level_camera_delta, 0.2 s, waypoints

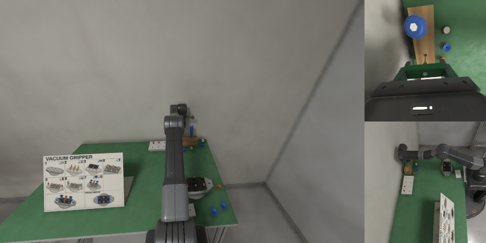R 1 608 899, 0 100 1, 8 1 -100, 75. Base. Camera 1601, 0 49 87, 100 0 0

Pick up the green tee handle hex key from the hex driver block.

R500478500500500500490 B500500500
